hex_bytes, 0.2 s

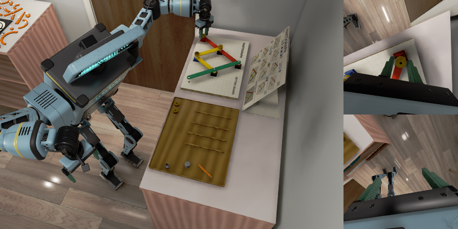R -374 1003 494, 0 100 0, -62 0 -78, 110. L 156 1178 1488, 0 100 0, 78 0 63, 35. Base. Camera 1239, -3 80 59, 100 4 0

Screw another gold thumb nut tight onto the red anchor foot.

8008008008008008000008008008007FD80131ACA3800800800
